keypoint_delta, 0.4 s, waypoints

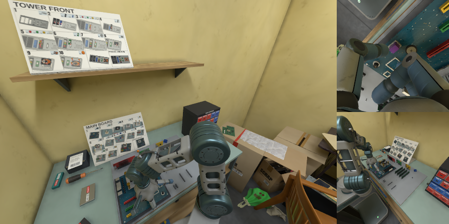R -90 661 293, 11 99 7, -50 -1 86, 26, tips 0 -22 157, -24 0 98, 0 22 157, -126 0 136. Base. Camera 739, 0 48 88, 100 0 0

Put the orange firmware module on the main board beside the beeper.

R500499500504501494497501505t500494500i514500532m500506500r502500502 B500500500
